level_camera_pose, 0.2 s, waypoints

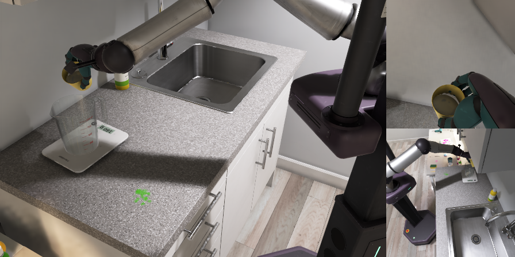R -321 498 937, -38 86 33, -55 -50 67, 54, tips 15 11 125, 21 81 125, 4 80 125, -12 74 122, -28 76 109. Camera 1642, 1 59 81, 100 -1 0
R420624484462586533445450567054t500500500i500500500m500500500r500500500l500500500

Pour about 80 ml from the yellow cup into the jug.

R420625484463583542444445562040t501518498i500489499m500495499
